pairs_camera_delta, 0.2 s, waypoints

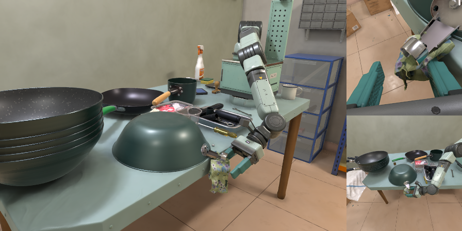R 174 170 836, -76 60 -25, -50 -30 81, 63. Camera 1110, 2 -94 -33

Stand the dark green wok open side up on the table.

position x=+0 y=+0 z=+0 grip=-40
